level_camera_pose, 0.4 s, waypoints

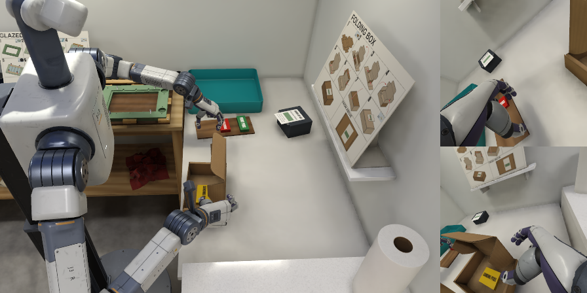R -5 877 693, -9 57 81, 100 7 6, 67, tips 15 6 125, 24 88 125, 7 88 126, -10 40 66, -22 39 59. L -40 953 1140, -8 100 -1, -99 -8 -6, 63, tips 15 -8 125, 24 -86 125, 6 -86 126, -10 -40 66, -21 -39 60. Base. Camera 1854, 1 68 73, 100 -1 0
R499719423491557581600507506067t500500500i500500500m500500500r500500500l500500500 L490738535492600499401492494063t500500500i500500500m500500500r500500500l500500500 B500500500

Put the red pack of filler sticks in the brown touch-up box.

Ri500501500l500500499 L504743559499600500401499485063m500499500l500500499
